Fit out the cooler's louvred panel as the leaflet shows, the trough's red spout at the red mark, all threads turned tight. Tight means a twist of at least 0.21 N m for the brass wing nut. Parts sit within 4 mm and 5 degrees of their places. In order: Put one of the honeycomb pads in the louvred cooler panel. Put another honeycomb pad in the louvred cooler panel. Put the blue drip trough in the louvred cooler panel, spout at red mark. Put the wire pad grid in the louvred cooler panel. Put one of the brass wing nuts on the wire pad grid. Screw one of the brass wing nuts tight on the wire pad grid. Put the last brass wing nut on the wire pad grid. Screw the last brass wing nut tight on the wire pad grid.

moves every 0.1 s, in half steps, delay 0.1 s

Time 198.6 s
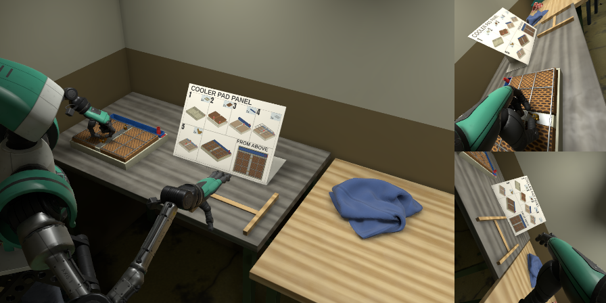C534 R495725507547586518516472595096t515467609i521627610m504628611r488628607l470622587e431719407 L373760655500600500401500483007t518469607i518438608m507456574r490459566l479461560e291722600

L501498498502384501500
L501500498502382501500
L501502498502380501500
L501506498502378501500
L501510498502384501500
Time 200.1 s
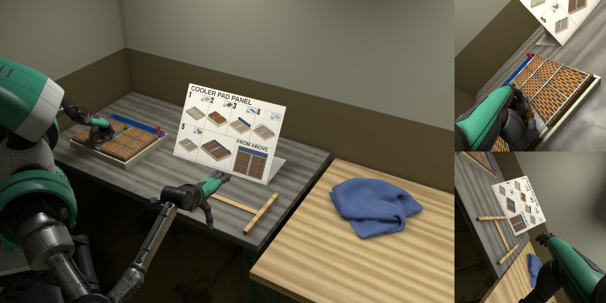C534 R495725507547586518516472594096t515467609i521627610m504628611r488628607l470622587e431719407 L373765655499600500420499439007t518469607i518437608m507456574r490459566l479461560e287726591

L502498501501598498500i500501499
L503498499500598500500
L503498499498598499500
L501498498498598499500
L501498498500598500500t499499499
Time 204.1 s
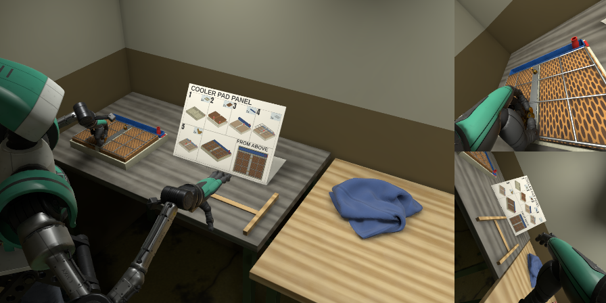C534 R495725507547586518516472595096t515467609i521627610m504628611r488628607l470622587e431719407 L373765655500600500482500402007t518469606i518438607m507456574r490459566l479461560e296735593

L502500501500600500500
L502502501498600499500
L502500501499600497500
L503500499501600498500
L503500499501600498500i500501499
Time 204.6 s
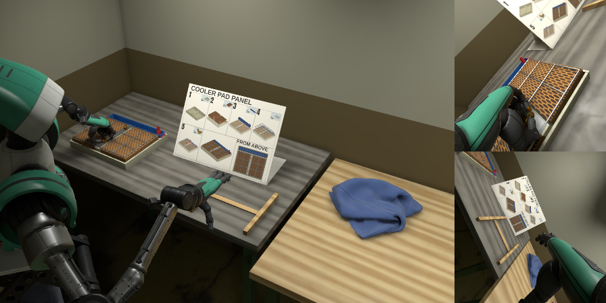C534 R495725507547586518516472594096t515467609i521627610m504628611r488628607l470622587e431719407 L373765655499600500412499453007t518469606i518437608m507456574r490459566l479461560e288725592

L503500499498598499500t500499500
L503498499498598499500t499499501
L500498500500598500500
L500498500500598500500
L500498500500598500500e552456571
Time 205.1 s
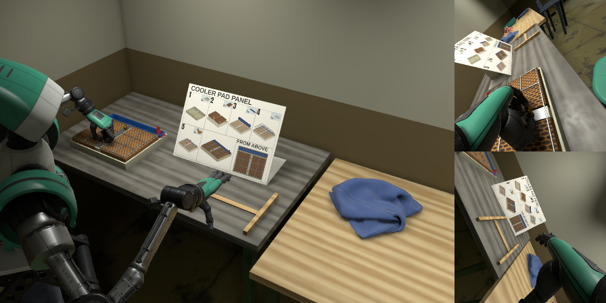C534 R495725507547586518516472595096t515467609i521627610m504628611r488628607l470622587e431719407 L374765655500600500408499540007t517468607i518437608m507456574r490459566l479461560e295720607

L500496500500598500500i500502500
L498498499500596500500e558438565
L498498499500596500500t500500499i500502499
L498498499499596502500
L498498499499596502500
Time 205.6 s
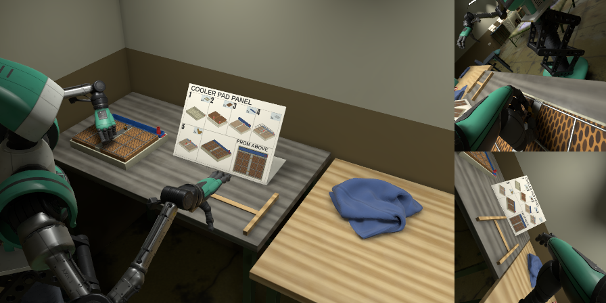C534 R495725507547586518516472595096t515467609i521627610m504628611r488628607l470622587e431719407 L374765654500600500483500599007t517468607i518437608m507456574r490459566l479461560e313703627

L498498499499594502500
L498498499500564500500
L497498501500526500500
L497498501500506500500
Li500502498
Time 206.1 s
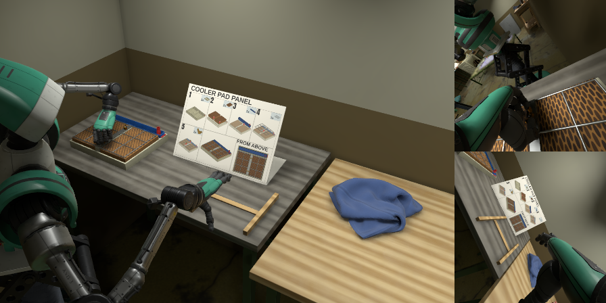C534 R495725507547586518516472595096t515467609i521627610m504628611r488628607l470622587e431719407 L374765654500600500530500595007t517468606i518437608m507456574r490459566l479461560e322694631

hold
L500500500500494500500i500503499
L500498500500454500500
L501496503501408498500e444560472
L499492502501386498500i500501500
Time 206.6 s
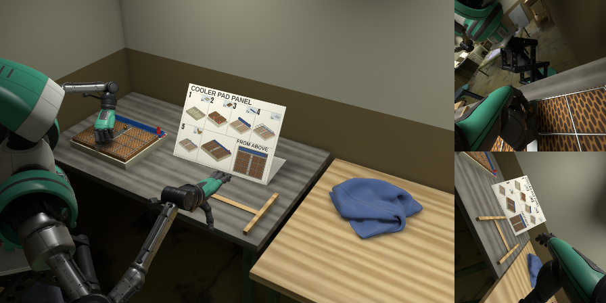C534 R495725507547586518516472594096t515467609i521627610m504628611r488628607l470622587e431719407 L374765654499600501508499600006t517468606i518439607m507456574r490459566l479461560e320696630

L500484500501380498500i500498500e419582437
L502480501501378498500i500498500e423574427
L500482500500378500500e428562421
L500488500498378499500e434552417
L500496500501378498500e439542412
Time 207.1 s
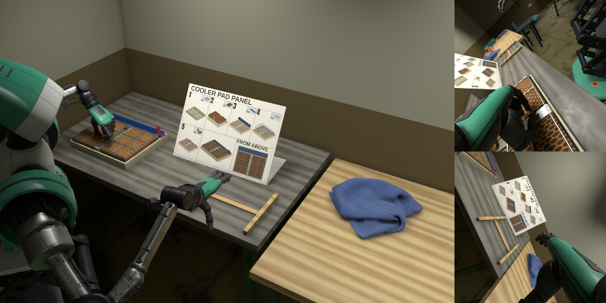C534 R495725507547586518516472595096t515467609i521627610m504628611r488628607l470622587e431719407 L374760655499600500414499550006t517468606i518438607m507456574r490459566l479461560e300716614

L498500499501380498500
L498500499501380498500e464532422
L499500497500382500500e488550431
L501498498502384501500e515568446
L503500499502382501500
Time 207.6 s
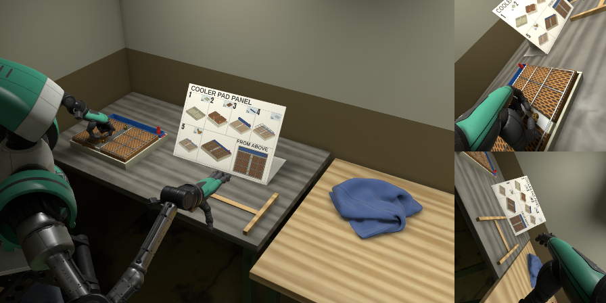C534 R495725507547586518516472595096t515467609i521627610m504628611r488628607l470622587e431719407 L373760655500600499422499437006t517468606i518438607m507456574r490459566l479461560e290731590

L503500499502378501500
L501504498502378501500
L500510500501382503500
L500518500501418503500
L500524500
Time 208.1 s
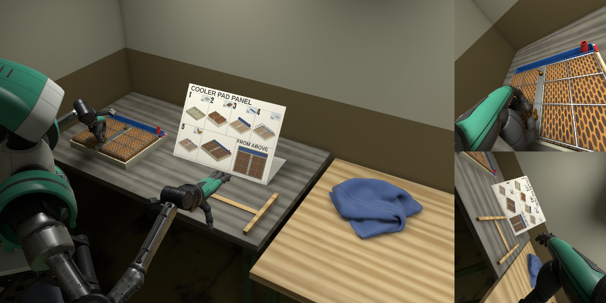C534 R495725507547586518516472594096t515467609i521627610m504628611r488628607l470622587e431719407 L373762655502600500508500400006t517468606i518438607m507456574r490459566l479461560e300739593

L501520498500526504500
L501510498499572502500
L501504498499594502500
L500500500500598500500e449456476
L502500501500600500500
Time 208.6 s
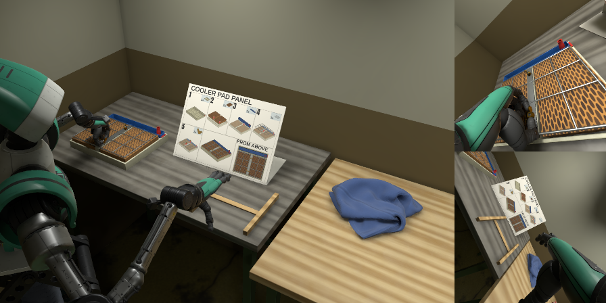C534 R495725507547586518516472594096t515467609i521627610m504628611r488628607l470622587e431719407 L373765655500600500465500406007t517468606i518437607m507456574r490459566l479461560e295737590

L502500501500600500500
L502500501499600497500
L502500501499600497500
L502500501501600498500i500501501
L503498499500600500500
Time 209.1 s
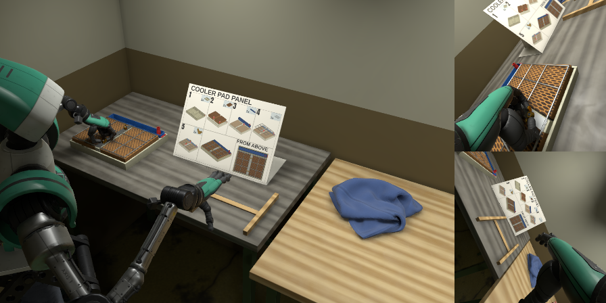C534 R495725507547586518516472594096t515467609i521627610m504628611r488628607l470622587e431719407 L373765655499600500405499469007t518468606i518437607m507456574r490459566l479461560e289726593

L503498499500600500500
L503498499498600499500
L500498500498598499500
L500498500500596500500i500501499
L500498500500598500500t499500500e554446570
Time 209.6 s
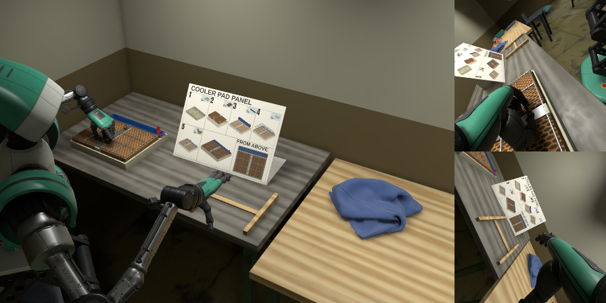C534 R495725507547586518516472595096t515467609i521627610m504628611r488628607l470622587e431719407 L374765655500600500417500556007t518469606i518437609m507456574r490459566l479461560e298720610

L498498499499598502500i500502499
L498498499499596502500e559430559
L498496499500596500500i500502499
L496498499500596500500
L498498499499594502500
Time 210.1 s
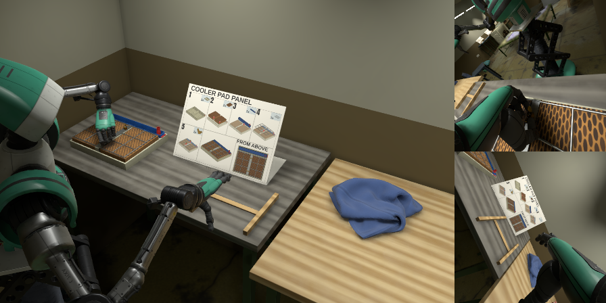C534 R495725507547586518516472595096t515467609i521627610m504628611r488628607l470622587e431719407 L374765654500600501492499600007t517469606i518437609m507456574r490459566l479461560e313704626

L498498499499564502500i500502498
L498498499500526500500t501500500
Li500502498
Li500502499
L499498502498500499500
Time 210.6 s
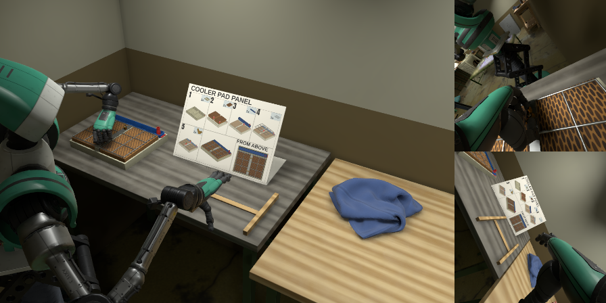C534 R495725507547586518516472595096t515467609i521627610m504628611r488628607l470622587e431719407 L374765654500600501530499595007t518469606i518438607m507456574r490459566l479461560e321695631

hold
L500498500500478500500
L500498500502432501500e457548479
L501494503501394498500
L499488502501380498500i500499501e423584445
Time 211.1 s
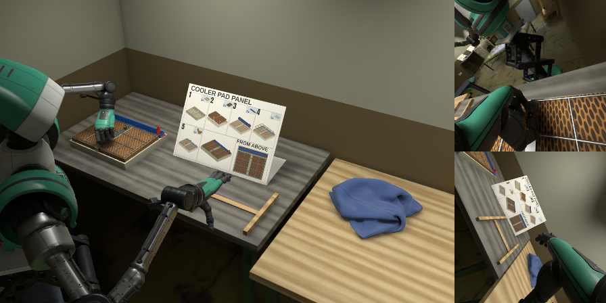C534 R495725507547586518516472594096t515467609i521627610m504628611r488628607l470622587e431719407 L374765654499600501497499600006t518469606i518439607m507456574r490459566l479461560e318699629

L500482500501378498500e424576435
L500480500500378500500e426566424
L500484500500378500500e433558418
L500492500500380500500e439548414
L500498500501380498500e445536415
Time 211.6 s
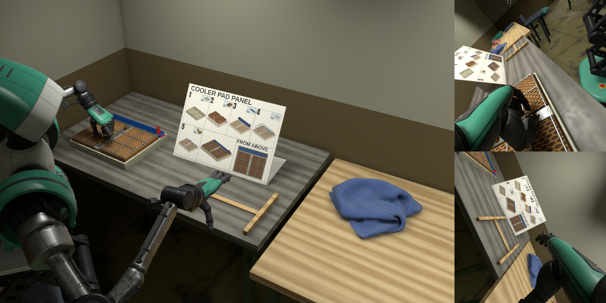C534 R495725507547586518516472594096t515467609i521627610m504628611r488628607l470622587e431719407 L374760655499600500408499540007t518469606i518438608m507456574r490459566l479461560e298718611

L500500500501378498500
L499500497501380498500e473538425
L501500498500382500500e493546441
L501500498500384500500
L501500498502382501500
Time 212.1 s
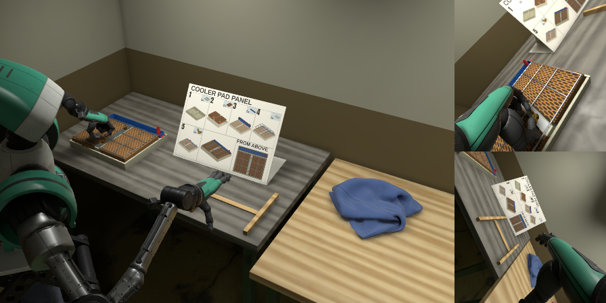C534 R495725507547586518516472594096t515467609i521627610m504628611r488628607l470622587e431719407 L373760655500600499430499428007t518469606i518438608m507456574r490459566l479461560e289730590

L501504498502380501500
L503508499502378501500
L501514498501396503500
L501522498500442504500e530502539
L501524498500482504500e505490519
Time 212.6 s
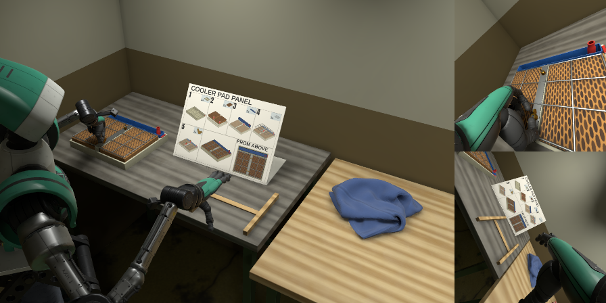C534 R495725507547586518516472595096t515467609i521627610m504628611r488628607l470622587e431719407 L373762655502600500512500401007t518469606i518438608m507456574r490459566l479461560e299737595

hold
L500504500
hold
hold
hold
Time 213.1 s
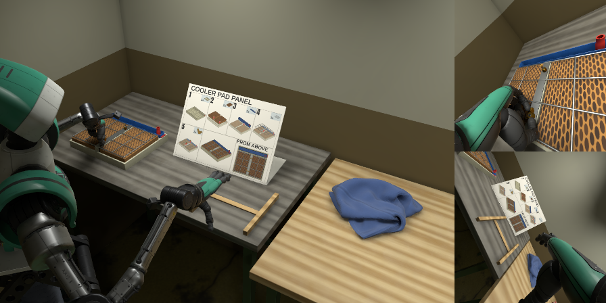C534 R495725507547586518516472594096t515467609i521627610m504628611r488628607l470622587e431719407 L373765655500600500515500401007t518469606i518438608m507456574r490459566l479461560e299736598

Lt500498500i500501500
Lt500498499i500502499l500500499
L500500500500502500500t500495498i501505498m500500498r500500498l500499498
L500500500500532500500t500493497i501506497m500500497r500500497l500500497
L500500500498568499500t500500501i500499501m500500501r500500501l500500501
L500500500498588499500t500500501r500500502e447468460
L499502502500594500500l500500502
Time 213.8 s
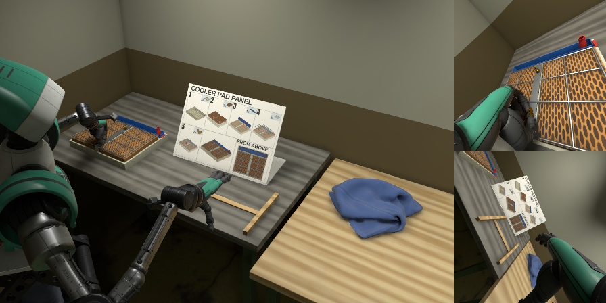C534 R495725507547586518516472595096t515467609i521627610m504628611r488628607l470622587e431719407 L373765655500600500491500400003t518466606i519441607m507456572r490460564l479461558e295734594

L499502502500596500500t499500500i499499501
L502500501501596498500t499500500e478468496
L504500501501594498500e495488507
L502500501499594497500
L502500501499596497500i500501499
